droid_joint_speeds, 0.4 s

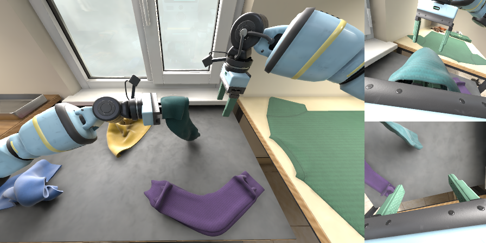R joints 139 28 -88 78 -78 97 -35, 599 -146 358, -1 7 -100, 100 -4 -1, 91. L joints 105 42 -70 106 124 -22 133, 571 5 371, 24 -96 -10, -97 -25 2, 4. Torso joints 255. Base. Head 0 43. Camera 242 0 607, 73 0 -68, 0 -100 0

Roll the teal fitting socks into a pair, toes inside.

[-0.21, 0.20, 0.26, 0.12, 0.23, -0.28, -0.23, 0.17, -0.08, 0.00, 0.11, 0.00, 0.06, -0.03, -0.09, 0.96, 0.000, 0.000, 0.000, 0.000, 0.00, 0.00]
